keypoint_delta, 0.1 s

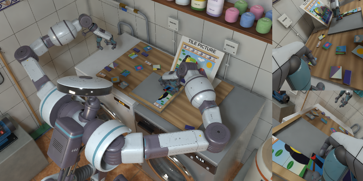R 110 1276 1196, 0 100 2, -77 -1 64, 33, tips 22 21 139, 24 95 140, 9 55 79. L -300 1169 1520, 0 100 1, -100 0 4, 37, tips 23 -18 142, 23 -98 144, 8 -54 93. Base. Camera 1314, -6 73 68, 100 8 0

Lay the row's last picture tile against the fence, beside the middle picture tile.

R493495511524493479518506485t500499503i499502504m500500508 L500500500504501500495501501t500499500i500500500m500500499 B500500500
